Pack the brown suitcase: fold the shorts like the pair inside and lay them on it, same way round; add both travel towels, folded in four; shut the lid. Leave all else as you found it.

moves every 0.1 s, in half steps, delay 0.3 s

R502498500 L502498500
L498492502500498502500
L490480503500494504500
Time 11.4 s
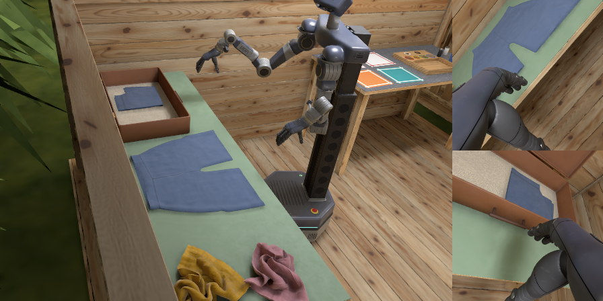C535 R494738788500600500400500492096t515488623i521606624m504606625r487607622l472604602e579734808 L600756640500600500600500509096t515512623i521394624m504394625r487393622l472396602e646758688

L478462502497488506500e494498475
L468446501497484508500e492494459
L462436502497482510500e495490447
L460434502497480510500e498486440
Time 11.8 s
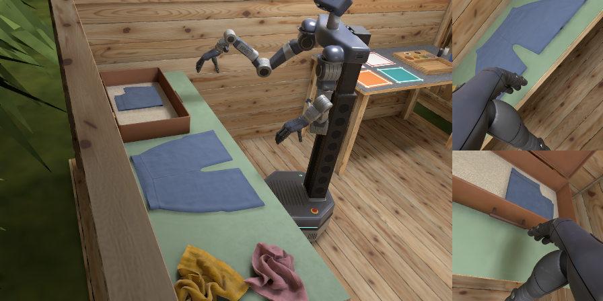C535 R494737788500600500400500492096t515488623i521606624m504606625r487607622l472604602e579734808 L597751641498600499599502513096t515512623i521394624m504394625r487393622l472396602e646758685

L460436502497480510500e494482433
L462436502495480510500
L462436502495480510500
L459436504497482512500
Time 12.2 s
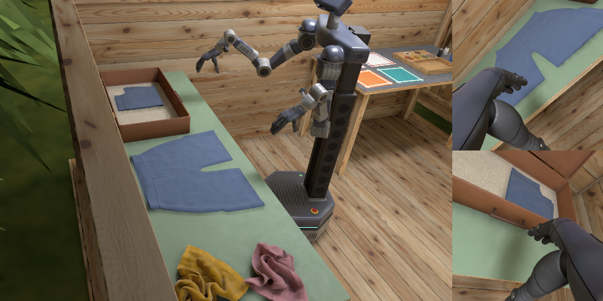C535 R494737788500600500400500492096t515488623i521606624m504606625r487607622l472604602e579734808 L588739641492600497596508526096t515512623i521394624m504394625r487393622l472396602e645756676

L459436504497482512500
L462436502497480510500
L462434502497480510500e457444427
L462434502497480510500e467432424
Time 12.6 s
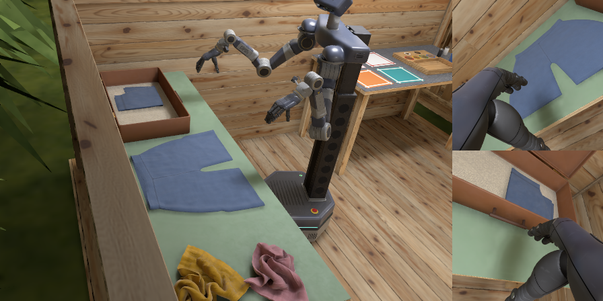C535 R494737788500600500400500492096t515488623i521606624m504606625r487607622l472604602e579734808 L579725641485599492591517539096t515512623i521394624m504394625r487393622l472396602e640750660

L468444503497484508500e476434433
L476460504497488506500e487448452
L488478503500492504500e497468472
L498490502
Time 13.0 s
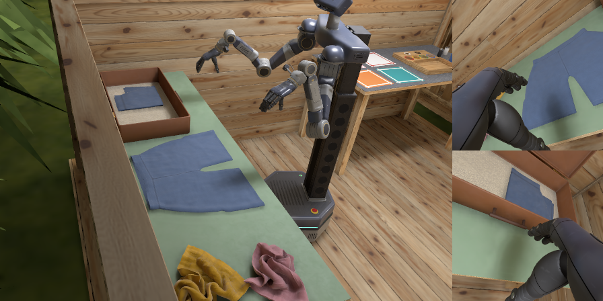C535 R494737788500600500400500492096t515488623i521606624m504606625r487607622l472604602e579734808 L569709641480597486582524552096t515512623i521394624m504394625r487393622l472396602e630734641

L502498500500500502500
hold
hold
B500502500
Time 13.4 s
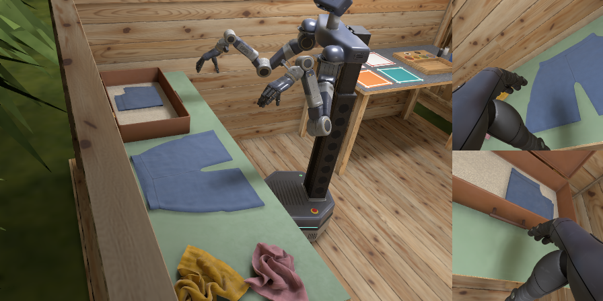C535 R494737788500600500400500492096t515488623i521606624m504606625r487607622l472604602e579734808 L567706641479597485579526555096t515512623i521394624m504394625r487393622l472396602e630729637

B500506500
B500512499
B501519499
B501525499
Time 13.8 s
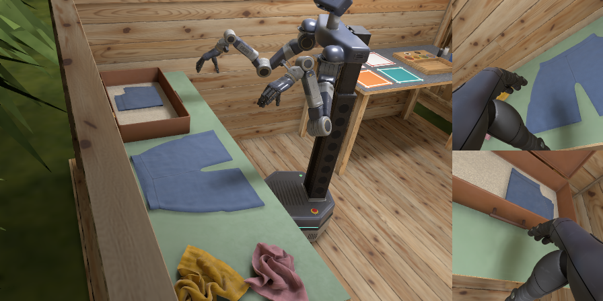C535 R494738787500600500400500492096t515488623i521606624m504606625r487607622l472604602e579734807 L567706641479597485579526555096t515512623i521394624m504394625r487393622l472396602e630730637

B501531499
L502500496 B501536498
B502541498
B502546498
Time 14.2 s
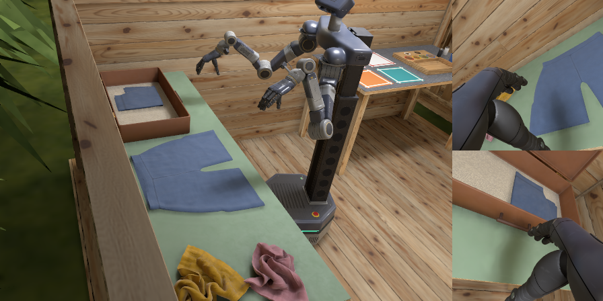C535 R495738779500600500400500492096t515488623i521606624m504606625r487607622l472604602e579734800 L567706632479596485579526555096t515512623i521394624m504394625r487393622l472396602e630730630

B502551498
B502554498
B502557498
B502561497
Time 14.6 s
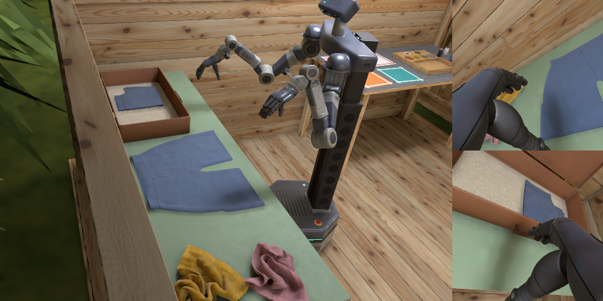C535 R496738761500600500400500493096t515488623i521606624m504606625r487607622l472604602e581734782 L567706614478596485580526554096t515512623i521394624m504394625r487393622l472396602e630730612

B502564497
B502565497
B502566497
B502567497
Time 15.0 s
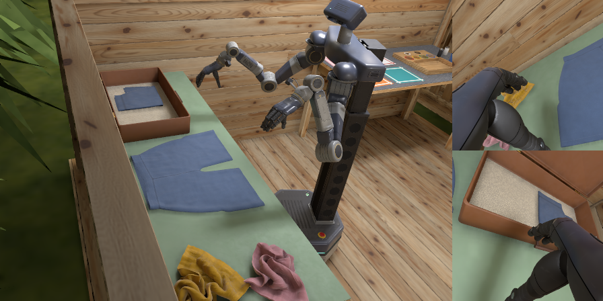C535 R497738736500600500400500493096t515488623i521606624m504606625r487607622l472604602e582734758 L567706588478597485580526554096t515512623i521394624m504394625r487393622l472396602e630730587

B502567497
B502567497
B502566497
B503564498
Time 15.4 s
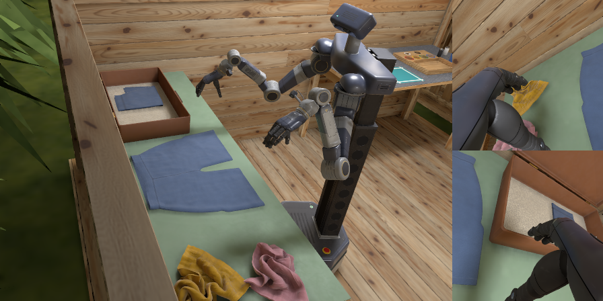C535 R499737707500600500400500494096t515488623i521606624m504606625r487607622l472604602e584734729 L567706559478597486581526553096t515512623i521394624m504394625r487393622l472396602e630730557

B503562498
R502500504 B502559497
B502556497
B502552498
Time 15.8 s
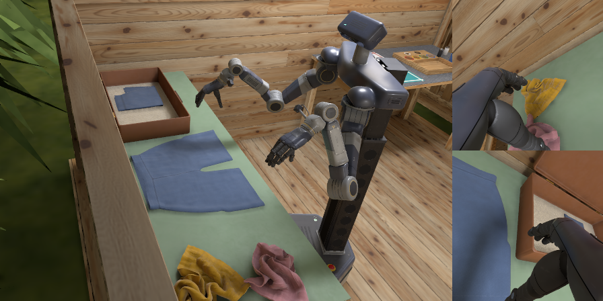C535 R500737679500600500400500495096t515488623i521606624m504606625r487607622l472604602e585734700 L567706530478597486581526552096t515512623i521394624m504394625r487393622l472396602e630730528

B501548498
B501544498
B501539498
B501533499
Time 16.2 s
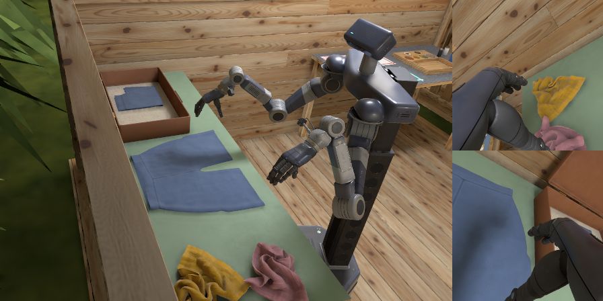C535 R500737654500600500400500496096t515488623i521606624m504606625r487607622l472604602e586734671 L566707504478597486582526552096t515512623i521394624m504394625r487393622l472396602e629730498

B501528499
B501522499
B501516499
B500510499
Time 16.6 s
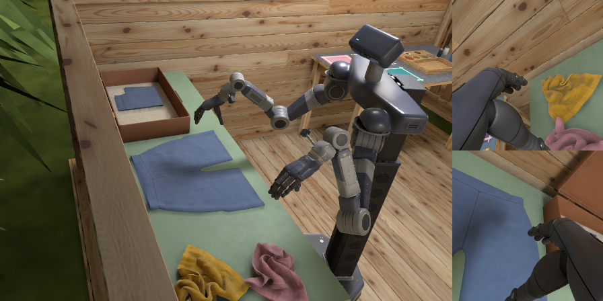C535 R501737640500600500400500496096t515488623i521606624m504606625r487607622l472604602e586734658 L566707490478597486582526551096t515512623i521394624m504394625r487393622l472396602e629730486

hold
hold
hold
hold
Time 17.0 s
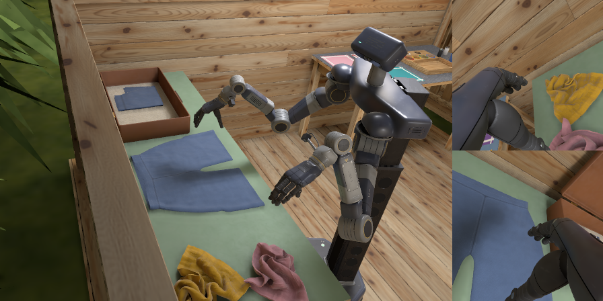C535 R501738635500600500400500497096t515488623i521606624m504606625r487607622l472604602e586734651 L566707484478597486582526551096t515512623i521394624m504394625r487393622l472396602e629730478

hold
hold
hold
hold
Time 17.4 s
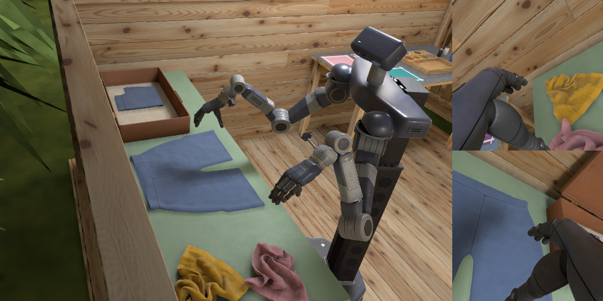C535 R501738636500600500400500497096t515488623i521606624m504606625r487607622l472604602e586734651 L566706485478597486582526551096t515512623i521394624m504394625r487393622l472396602e629730478

hold
R511500493500494500500t500508501i500492501m500492500r500492500l500494503 L496504504500504500500t500492501i500508501m500508500r500508500l500506503
R520504484500488500500t500512501i500488501m500488500r500488500l500491505 L487510505500506498500t500489501i500512501m500512500r500512500l500509505e508498497
R531506473500480500500t500512501i500487501m500488500r500488500 L477516508500510496500t500488501i500513501m500512500r500512500e513496491
R540508464500476500500t500512500i500489500m500488500r500488500l501494503 L469520511500514498500t500488500i500511500m500512500r500512500l501506503e508502499
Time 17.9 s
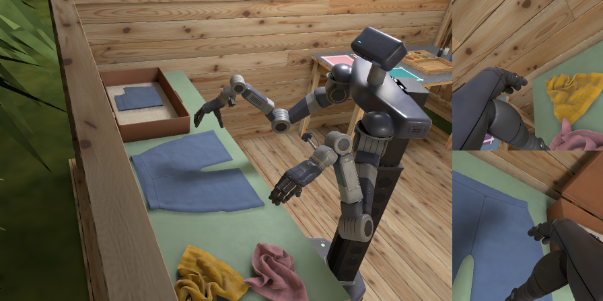C535 R501737635500600500400500496096t515488623i521605624m504606625r487606622l472604602e587734651 L566707485478597486582526551096t515512623i521395624m504394625r487393622l472396602e629730479

R544510460500472500500t500505500i500498500m500499500r500494500l501494502 L467524513500516498500t500495501i500502500m500501500r500506500l501505502
R544510458500472500500t501521500i500490500m500495500r500494500l501493502 L467524513500516496500t501479500i500510500m500505500r500506500l501507502
R542510460498472500500t500502500i500500499m500499500l500496501 L467524513498516496500t500498500i500499500m500501500
R542510460498472500500t501517499i500491500m500493500l499500500 L465524511498516498500t501483499i500509500m500507500
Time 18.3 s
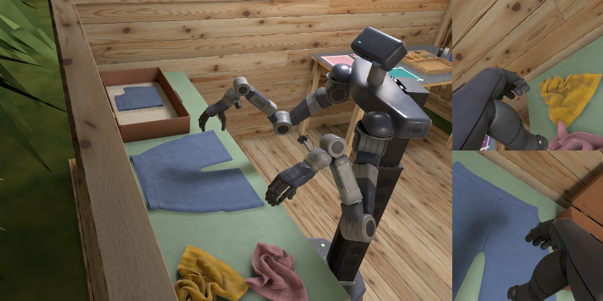C535 R507739629500600500401500483074t515502625i521590626m504592625r488592622l472595607e589737650 L561710486479597488586524545074t515498625i521410626m504408625r488408622l472405607e631730478

R544508460500472500500t499494500i500501500m500497500l499501500 L465524511500516498500t499506499i500499500m500503500l499499500
R544508460500472498500l500501500 L467522513500516496500l499499500
R544510460500472498500l500502499 L467522513500516496500
R544510460500472500500l500502499 L467524513500516498500t500504500l500498499
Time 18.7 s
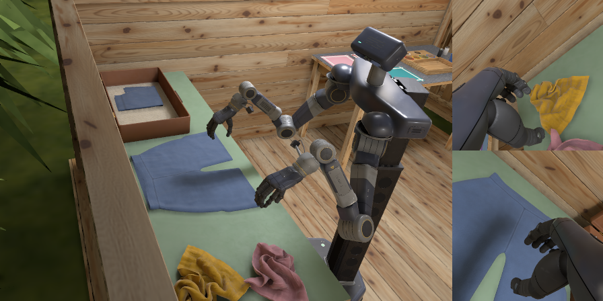C535 R516741620500600500407500462058t516514625i521585625m504588625r488586622l473585610e594741649 L553716489481598490592522533058t516486625i521415626m504412625r488413622l474415610e630732480

R542508460498472500500 L467524511500516498500l500498499
R542508460498472500500l500501500 L467524513500516496500
R544510460500472500500l500501500 L467524513498516496500l500499500
R544510460500472500500 L465524511498516498500l500499500
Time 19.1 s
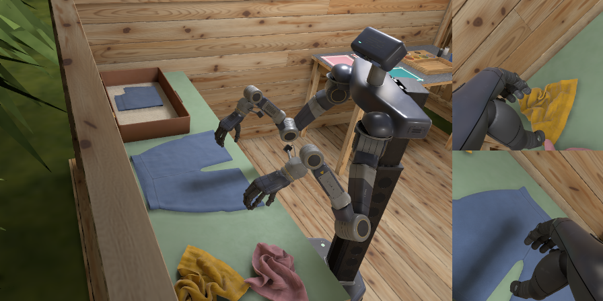C535 R526743611500600501418500443062t515509625i521585626m504586625r488586622l474585610e598744648 L545722491483598493596519522062t515491624i521414626m504414625r488414622l473414610e628733482

R542508460500472500500l499502499 L465522513500516498500
R542510460500472498500l499502499 L467522513500516496500l499498499
R544510460500472498500 L467524513500516496500l499498499
R544508460498472500500l500501500 L467524511500516498500
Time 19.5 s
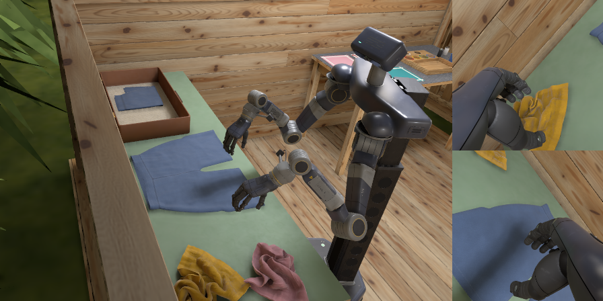C535 R535746601500600500432500427062t514509625i521585626m504586625r488586622l474585610e601747646 L536727493485599494598515509063t515492624i521414626m504414625r488414622l473415610e625733483

R544508460498472500500l500501500 L467522513500516498500l500499500
R542510460500472500500 L467522513500516498500l500499500
R542510460500474500500l499502499 L465524513500516496500
R544508460498474500500 L465524513498516496500l500498499
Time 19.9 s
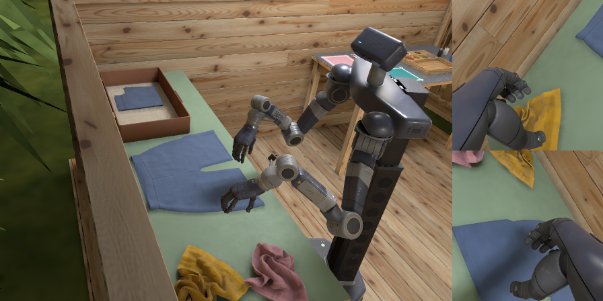C535 R545748591500600500452500412062t514509625i521585626m504586625r488586622l473584611e604748644 L528734496488599497599512496063t515492624i521414626m504414625r488414622l473416611e620732484

R544508460498472500500l500502499 L467522513498516498500
R542508462500472500500l500501499 L467522511500516498500
R542510460500472500500l500501500 L467522513500514496500l500499500
R544510460500472500500l499506498 L467524513500514496500l500499500
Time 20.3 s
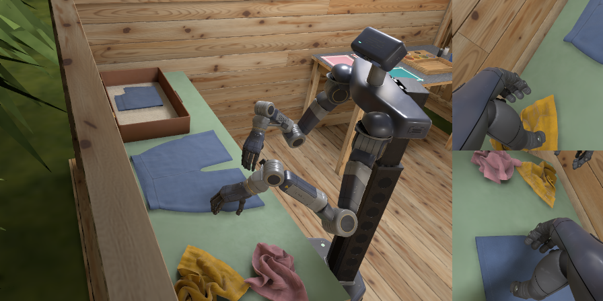C535 R553750583500600500469500405062t514509625i521585626m504586625r488586622l473583611e605749643 L520739498491600498598509485063t515492624i521414626m504414625r488414622l473415610e616730484

R544510462500472500500 L465524513500516498500
R542508462500472500500 L465522513500516498500l499498499
R542508460498472500500l500501500 L467522513498516498500
R544508460498472500500 L467522513498516498500
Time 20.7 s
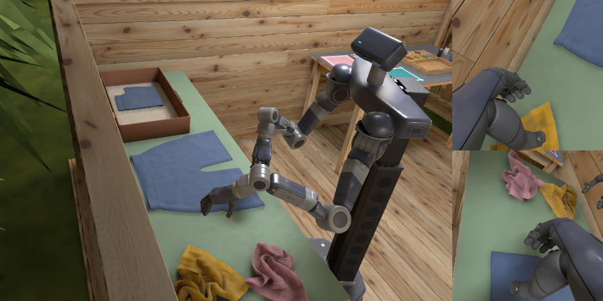C535 R563752573500600500490500400062t514509625i521585626m504586625r488586622l474583611e605749641 L512744501494600499596506473063t515492624i521414626m504414625r488414622l474416611e610728485

R544510460500472500500 L467522513500516496500l500499500
R544510460500472500500l499502499 L465522513500516496500l499494498
R542510460500472500500l499502499 L465524513500516498500
R540508464498474500500 L469522513500514498500
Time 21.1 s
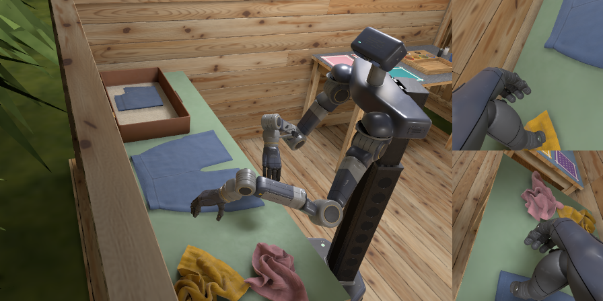C535 R572755564500600500512500401062t514509625i521585626m504586625r488586622l474585610e604749638 L504750503496600499592503461063t515492624i521414626m504414625r488414622l474418611e603724488

R533506471498480500500l500501500 L475516510500512498500l500499500
R524504480500486500500l500501500 L483510508498508498500
R515500491 L493504505498504500500
Rl499502499 Ll499498499
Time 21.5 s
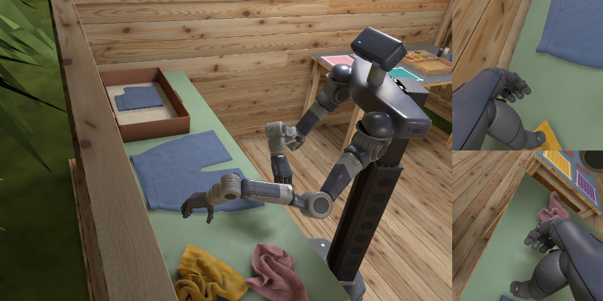C535 R581757555500600500533500406062t514509625i521585626m504586625r488586622l473584611e602747633 L496756505499600500587501450063t515492624i521414626m504414625r488414622l474416610e594719492

Ll499498499
Rl500502499
Rl500501499 Ll500499500
Rl500501500 Ll500499500
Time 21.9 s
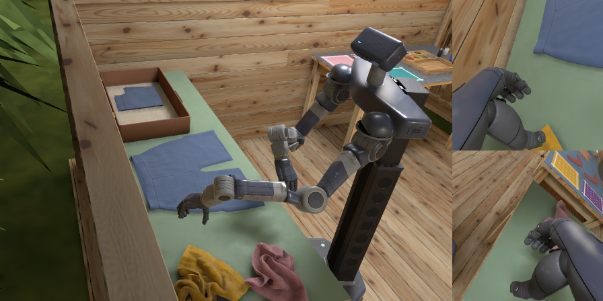C535 R584758552500600500539500408062t514509625i521585626m504586625r488586622l473584611e601747632 L494757506500600500585500447063t515492624i521414626m504414625r488414622l473415610e591717494

Rl499506498 L504498504
L506496505l500498499
hold
Rl500501500
Ll500499500
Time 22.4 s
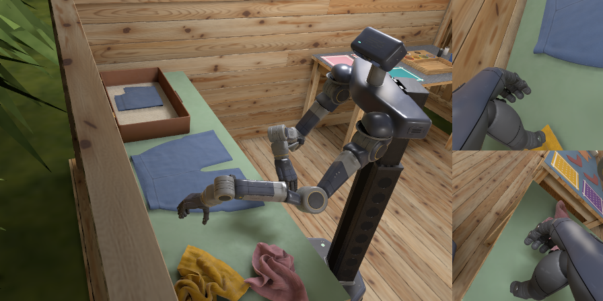C535 R584758552500600500538500408062t514509625i521585626m504586625r488586622l474584611e601747632 L494757506500600500585500447063t515492624i521414626m504414625r488414622l473416611e591717494

R502498504l499501499 Ll500499500
Rl499502499 Ll498495498 B502501496
B507505484
Rl500501500 Ll499498499 B513510467
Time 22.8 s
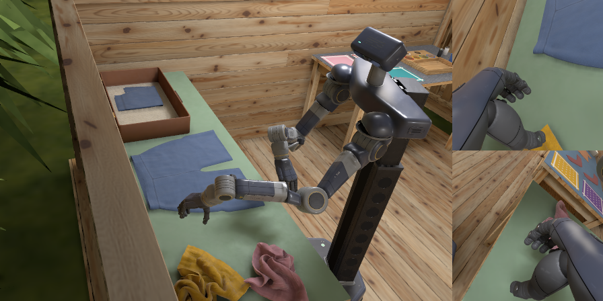C535 R584758552500600500538500408062t514509625i521585626m504586625r488586622l474585610e601747632 L494757506500600500585500447063t515492624i521414626m504414625r488414622l474417611e591717494

Ll500499499 B520515452
Ll500499499 B525518441
Rl499502499 Ll500499500 B527519436
Rl499502499 Ll499494498 B526519436
